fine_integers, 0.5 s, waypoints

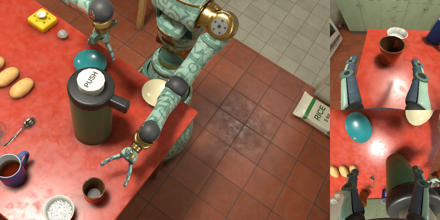R 386 -84 1039, 0 0 -100, 0 100 0, 83, tips 0 -50 96, 0 49 97. L 623 169 859, 90 -8 -42, -9 -100 0, 83, tips 0 50 96, 0 -49 97. Camera 936 370 1918, -49 -17 -85, -56 81 16
38614,-8363,103913,-7,-31403,17,8320,0,-4951,9645,0,4899,9687,62273,16903,85929,26051,-1155,16662,8320,0,4965,9637,0,-4932,9671

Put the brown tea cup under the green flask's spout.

38617,-8360,103889,-11,-31414,27,8320,0,-4950,9645,0,4898,9687,67849,14611,82967,25655,-1151,17255,7567,0,4205,9782,0,-3848,9877
